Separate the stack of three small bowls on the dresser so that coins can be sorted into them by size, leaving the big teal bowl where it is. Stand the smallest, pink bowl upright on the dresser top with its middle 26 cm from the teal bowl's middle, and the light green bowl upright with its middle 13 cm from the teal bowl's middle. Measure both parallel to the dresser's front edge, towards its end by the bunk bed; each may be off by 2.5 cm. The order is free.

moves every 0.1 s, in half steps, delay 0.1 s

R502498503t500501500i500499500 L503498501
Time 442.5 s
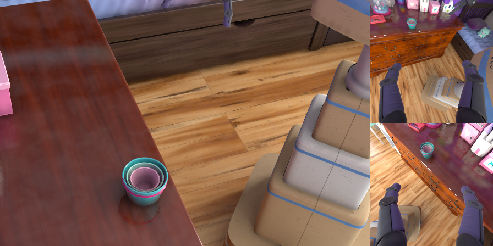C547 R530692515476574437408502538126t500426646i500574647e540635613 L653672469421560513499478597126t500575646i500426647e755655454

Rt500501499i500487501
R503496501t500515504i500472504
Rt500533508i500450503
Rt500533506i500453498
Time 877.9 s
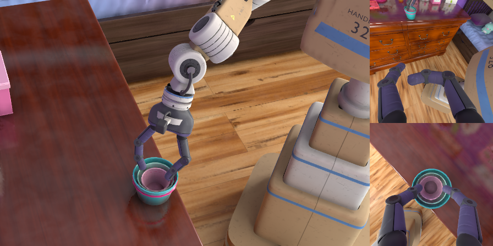C547 R514738437483589458408500538042t500473646i500532647e555675516 L653699469421560513499478597020t500472604i500435647e751686452

R501508506
R504504507
Lt500500498
R501502506i500501501 Lt500501497
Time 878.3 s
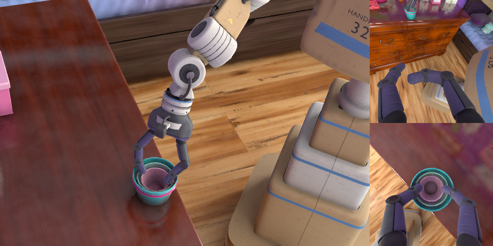C547 R514740437483589458408500538040t500473646i500530646e555676516 L653699470421560513499478597020t500471605i500435647e751686452

Rt500500499i500502502 Lt500501498
Ri500504502
Rt500499499i500505501
Rt500498500i500506500 Lt500500501
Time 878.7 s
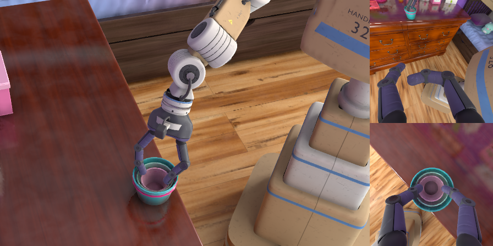C547 R514740437483589458408500538039t500474645i500530647e555676516 L653699469421560513499477597020t500472603i500435647e751686452

Rt500497501i500507500
R502502508t500496502i500508499 Lt500499502
Rt500495503
R501502506t500494504i500509499
hold
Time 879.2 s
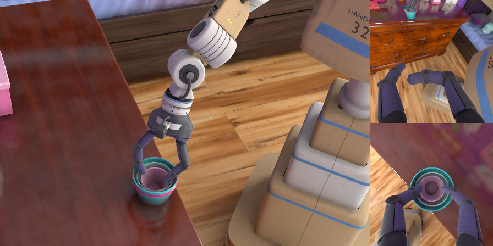C547 R514740437483589458408500538039t500475646i500530646e554676516 L653699470421560513499478597020t500471605i500435647e751686452

R503502505 Lt500501498
Rt500497498i500501503
Rt500496496i500502504
R503504505t500495494i500502505
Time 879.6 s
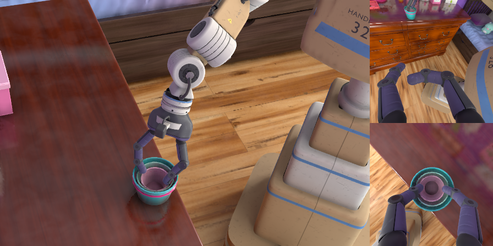C547 R514740437483589458408500538039t500475646i500530646e554676516 L653699470421560513499478597020t500472603i500435647e751686452

R503506505t500495496i500504504
Rt500497499i500505502 Lt500500501
Rt500501503i500505499
Rt500505507i500506497 Lt500499502
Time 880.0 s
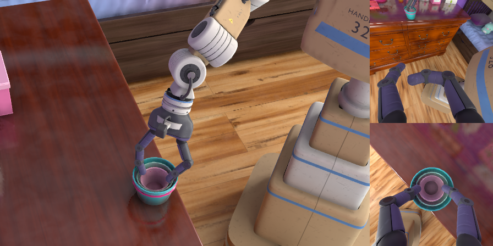C547 R514740437482589458408499538043t500471642i500530649e555676516 L653699470421560513499478597020t500472603i500435647e751686452

Rt500509506i500507495
Rt500510505i500507495
R500508507t500505503i500506497 Lt500500498
Rt500499501i500500501
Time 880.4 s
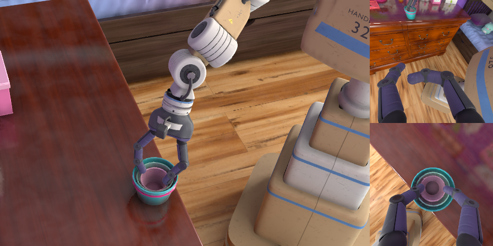C547 R514740437483589457407501538039t500480649i500535643e554676516 L653699470421560513499478597020t500471605i500435647e751686452

Rt500491497i500496503 Lt500501498
Rt500489495i500495503
Rt500490494i500493504 Lt500500501
Rt500489494i500496505
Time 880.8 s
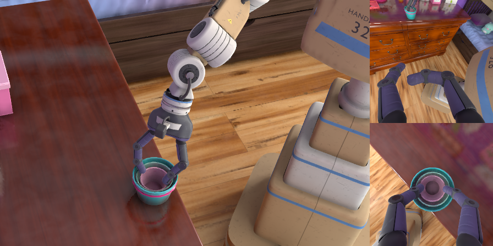C547 R514741437483589458408500538039t500474645i500529645e554676516 L653699469421560513499477597020t500472603i500435647e751686452

Rt500491497i500500506 Lt500500502
Rt500496502i500504505
R505506504t500500504i500508502 Lt500500501
R502502503t500500503i500511498
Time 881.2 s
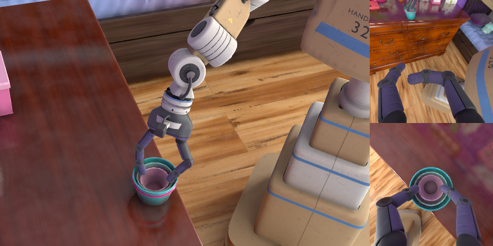C547 R514740437482589458408499538044t500468642i500528650e555676516 L653699470421560513499478597020t500472605i500435647e751686452

R499498505i500513494 Lt500500498
R499492505i500515492
R501490506i500514492
Ri500509496
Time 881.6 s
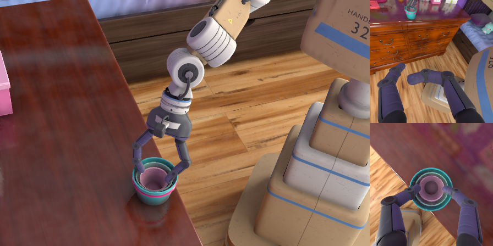C547 R513739437483589458408500538052t500468644i500537643e555676516 L653699469421560513499477597020t500471603i500435647e751686452

Rt500499501i500499502 Lt500500501
Ri500491506
Ri500481508 Lt500500502
Rt500518504i500466511
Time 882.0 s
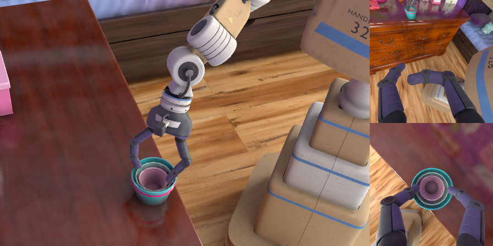C547 R513739437483589458408500538054t500467645i500537645e555676516 L653699470421560513499478597020t500471604i500435647e751686452

Rt500551499i500474509
Rt500569486i500484504
R501498506t500558477i500494500 Lt500500498
Rt500533482i500496500 Lt500500497
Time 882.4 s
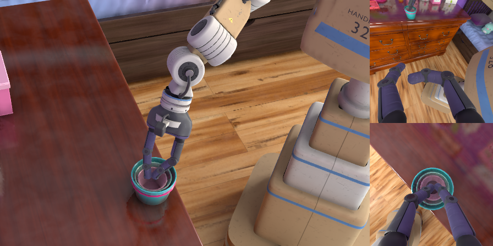C547 R513739437483589458408500538000t500513648i500523657e555676516 L653699469421560513499478597020t500472605i500435647e751686452

Rt500520487 Lt500500498
Rt500516489i500485499
Rt500514491i500484499 Lt500500501
Rt500515490
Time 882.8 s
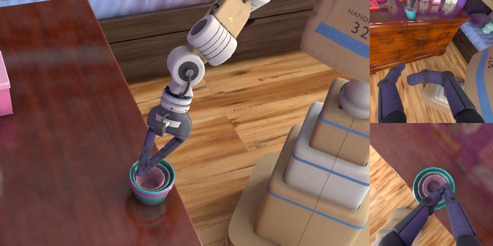C547 R513739437483589458408500538000t500522644i500532658e555675516 L653699470421560513499478597020t500471603i500435647e751686452

Lt500500502
hold
Rt500514491
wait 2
Ri500483499 Lt500500498
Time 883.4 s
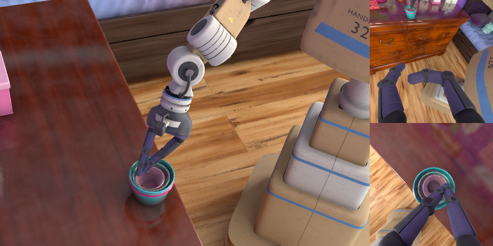C547 R513739437483589458408500538000t500522644i500533658e555675516 L653699470421560513499478597020t500471603i500435647e751686452

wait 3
Rt500514490
Rt500514491 Lt500500501
Rt500515490 Lt500500502
Ri500484499
Rt500514491
hold
Ri500483499
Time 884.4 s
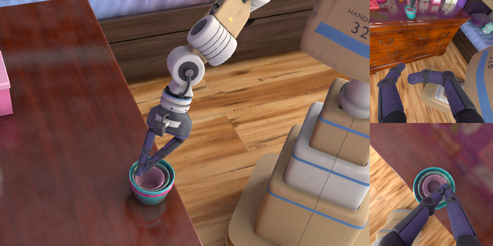C547 R513739437483589458408500538000t500523643i500533658e555675516 L653699470421560513499478597020t500471605i500435647e751686452

Lt500500498
hold
hold
Rt500514490
Rt500514491
Lt500500501
Lt500500502
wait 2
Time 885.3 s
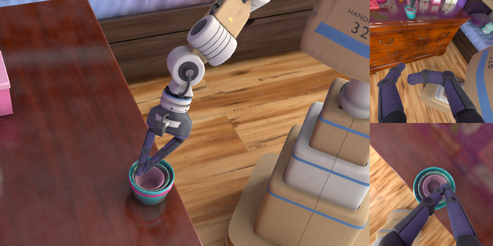C547 R513739437483589458408500538000t500522644i500533658e555675516 L653699470421560513499478597020t500471605i500435647e751686452

Rt500514490
hold
Lt500500498
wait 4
Lt500500501
Lt500500502
hold
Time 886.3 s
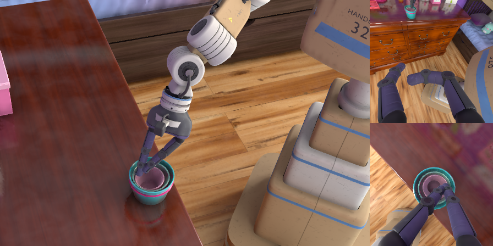C547 R513739437483589458408500538000t500522644i500533658e555675516 L653699470421560513499478597020t500471605i500435647e751686452

hold
hold
hold
Lt500500498
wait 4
Lt500500501
Lt500500502
hold
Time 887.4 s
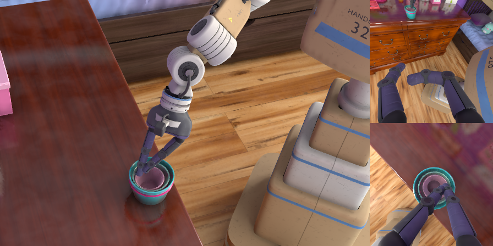C547 R513739437483589458408500538000t500522644i500533658e555675516 L653699470421560513499478597020t500471604i500435647e751686452

R501488506
R503466505
R504456507t500514490
R504472507t500515490 Lt500500498
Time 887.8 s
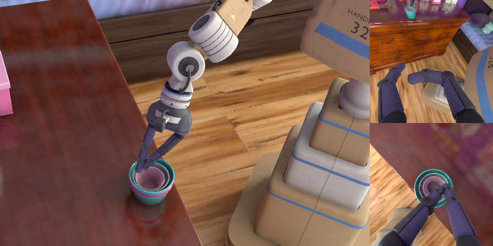C547 R513733437483589458408500538000t500522644i500533658e557673515 L653699469421560513499478597020t500471605i500435647e751686452

Rt500514490
Rt500514490
Rt500513491
Ri500479498
Rt500490505i500495500 Lt500500501
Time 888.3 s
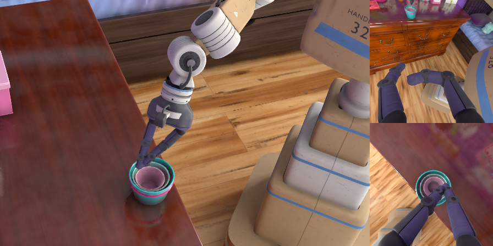C547 R513732437483589458408500538000t500522644i500533658e557673515 L653699469421560513499478597020t500471603i500435647e751686452

Rt500456513i500514499 Lt500500502
Rt500424508i500536493
Rt500419496i500540490
Rt500448491i500530491
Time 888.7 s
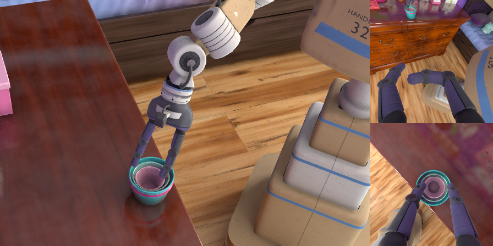C547 R513732437483589458408500538091t500451655i500559654e557673515 L653699470421560513499478597020t500471605i500435647e751686452

Ri500516493
Rt500491496i500506496 Lt500500498
Ri500502498
Rt500508499i500490499
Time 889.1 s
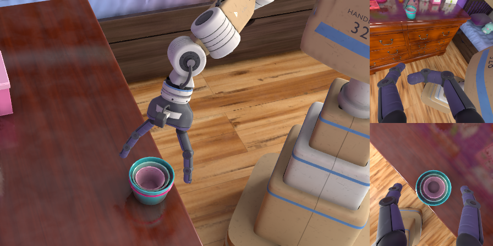C547 R513732437483589458408500538126t500427646i500573647e557673515 L653699470421560513499478597020t500471603i500435647e751686452

Rt500514500i500489499
Ri500490499
Rt500508499i500490499 Lt500500501
Rt500505500i500489500 Lt500500502
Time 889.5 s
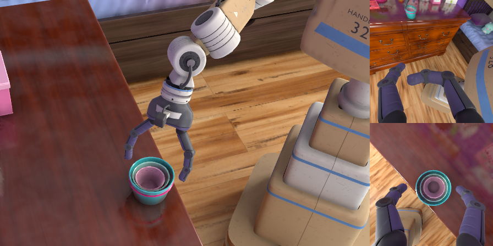C547 R513732437483589458408500538102t500441646i500560647e557673515 L653699470421560513499478597020t500471603i500435647e751686452

Rt500504500i500488500
Rt500505500i500488500
Rt500507500i500488500
Rt500508500i500488500
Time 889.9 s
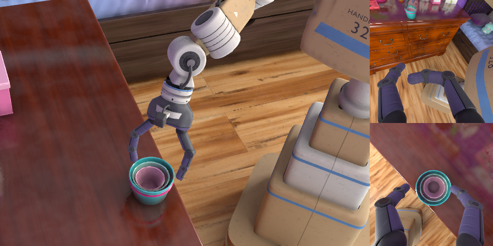C547 R513732437483589458408500538081t500448646i500545647e557673515 L653699470421560513499478597020t500471605i500435647e751686452

Rt500508500i500488500 Lt500500498
Rt500508500i500488500
Rt500508500i500495500
Rt500507500i500495500
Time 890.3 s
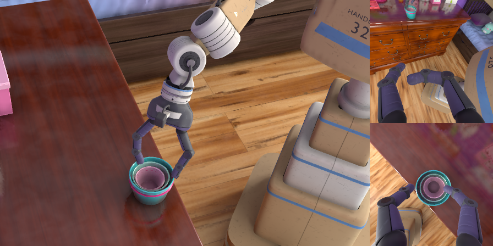C547 R513732437483589458408500538058t500458646i500532647e557673515 L653699470421560513499478597020t500471603i500435647e751686452

Rt500511500
Rt500507499i500488498 Lt500500501
Rt500503500i500499500 Lt500500502
Rt500506499i500492498
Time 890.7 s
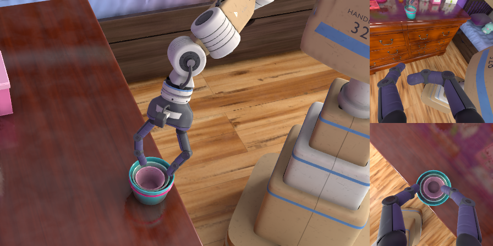C547 R513732437483589458408500538041t500467646i500525646e557673515 L653699470421560513499478597020t500471604i500435647e751686452

Rt500503501i500504501
Rt500502500
hold
Lt500500498
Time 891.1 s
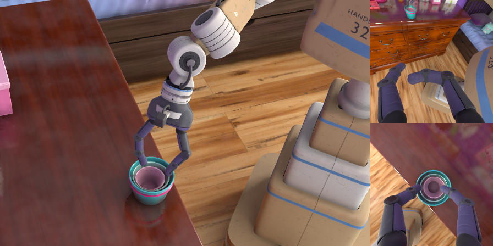C547 R513732437483589458408500538042t500470646i500529647e557673515 L653699470421560513499478597020t500471604i500435647e751686452

hold
Ri500501500
hold
hold
Lt500500501
Lt500500502
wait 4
Lt500500498
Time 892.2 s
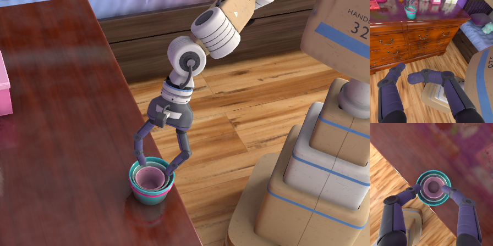C547 R513732437483589458408500538043t500470646i500529647e557673515 L653699470421560513499478597020t500471604i500435647e751686452

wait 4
Lt500500501
Lt500500502
R500506507
R492518507
R491522508
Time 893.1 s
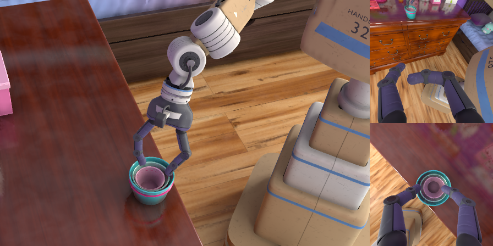C547 R513734437483589458408500538043t500470646i500529647e557675515 L653699470421560513499478597020t500471605i500435647e751686452

R497512507
Lt500500498
hold
hold
hold
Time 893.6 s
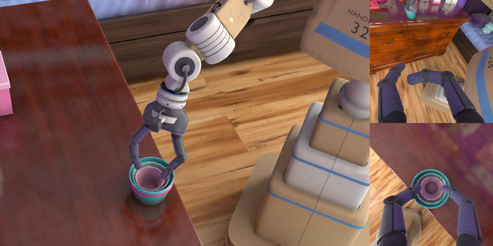C547 R511736437483589458408500538043t500470646i500529647e556676515 L653699470421560513499478597020t500471603i500435647e751686452

hold
Lt500500501
Lt500500502
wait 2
R501500509502504508500
R498500513505510516500
R499498514505510520500 Lt500500498
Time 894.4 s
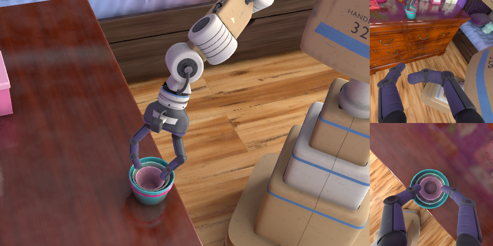C547 R510737438476589460409494541043t500470646i500529647e557675515 L653699470421560513499478597020t500471605i500435647e751686452

R499498514506510522500
R500500512508512521500
R502502508508514521500
R505504509509514523500
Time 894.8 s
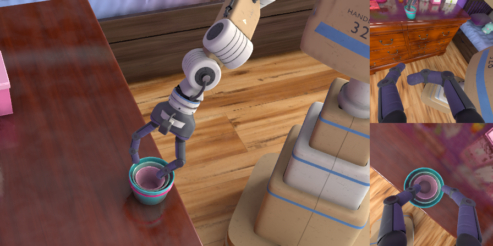C547 R509737439459585467415478548043t500470646i500529647e560674513 L653699470421560513499478597020t500471603i500435647e751686452

R505504509511512522500 Lt500500501
R504508507505508513500 Lt500500502
R506510506
R507508508501500502500
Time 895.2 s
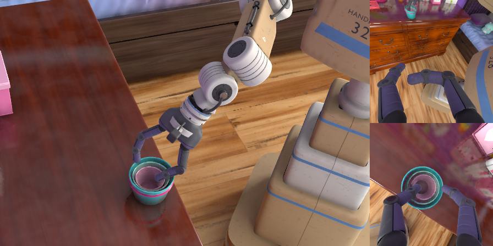C547 R510739439449582474421467552043t500470646i500529647e566677509 L653699469421560513499477597020t500471605i500435647e751686452

R508502505
R509498504
R508498505 Lt500500498
R508498505
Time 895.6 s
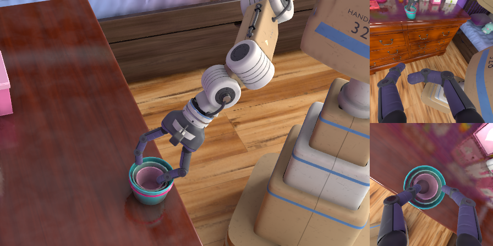C547 R511739439449582474421467552043t500470646i500529647e567678508 L653699469421560513499478597020t500471605i500435647e751686452

hold
R501496509
R496494509499498498500
R494488510495494491500 Lt500500501
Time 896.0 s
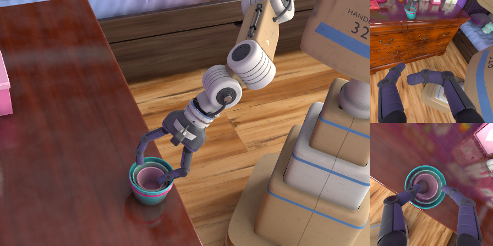C547 R511739439449582474421467551043t500470646i500529647e567678509 L653699469421560513499478597020t500471603i500435647e751686452

R494484510491490482500 Lt500500502
R497488507491488477500
R501494502492488479500
R504496500492488479500e490514503
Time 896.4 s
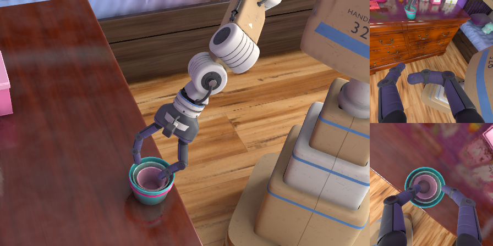C547 R511737439464587465413482546043t500470646i500529647e559674514 L653699470421560513499478597020t500471605i500435647e751686452

R504496500492490479500
R505498501492490479500 Lt500500498
R505496501493490481500
R503498505496492489500
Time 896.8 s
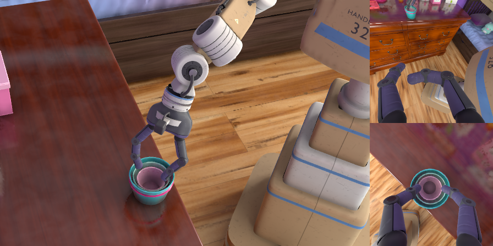C547 R512737437480589459408498539043t500470646i500529647e558677514 L653699470421560513499478597020t500471604i500435647e751686452

R503498505
hold
Lt500500501
Lt500500502
R502504508
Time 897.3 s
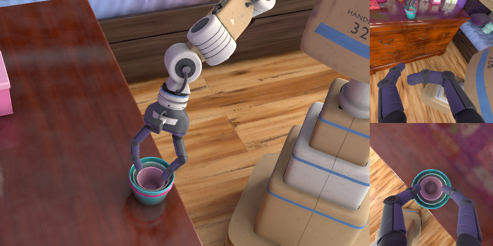C547 R512737437483589458407500538043t500470646i500529647e557677514 L653699470421560513499478597020t500471604i500435647e751686452

R502508508
R501508506
R503506505
R504504507 Lt500500498
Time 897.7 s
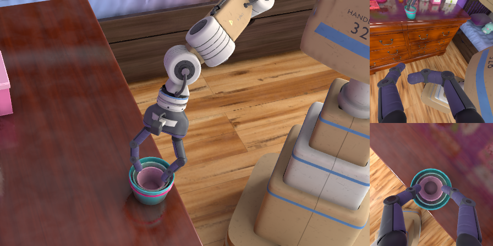C547 R511739437483589458407500538043t500470646i500529647e557678514 L653699470421560513499478597020t500471605i500435647e751686452

hold
hold
hold
R503498505
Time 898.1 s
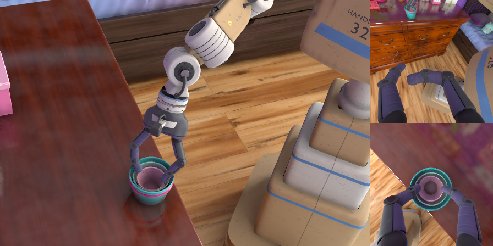C547 R511739437483589458407500538043t500470646i500529647e556678514 L653699470421560513499478597020t500471603i500435647e751686452

R503500505 Lt500500501
Lt500500502
R504500507
hold
